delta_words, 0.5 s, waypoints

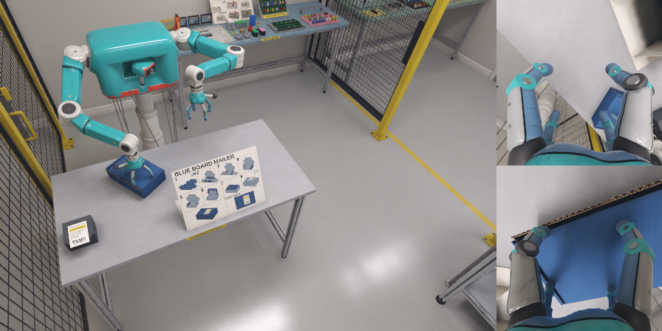R -491 1252 1063, 0 100 -2, 11 2 99, 126, tips 0 -61 125, 71 0 122, 0 81 119, -69 0 122. L -193 1033 1297, 5 99 -11, 60 -12 -79, 99, tips 0 56 123, 56 0 123, 0 -56 123, -57 0 123. Base. Camera 2185, 4 74 68, 100 -5 0

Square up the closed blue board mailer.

R right 25 down 6 away 25 ccw 21 tipleft 1t500494498i495500502m500496502r505500502 L right 1 down 1 tipaway 0 open 1t500500500i500500500m500500500r500500500 B500500500
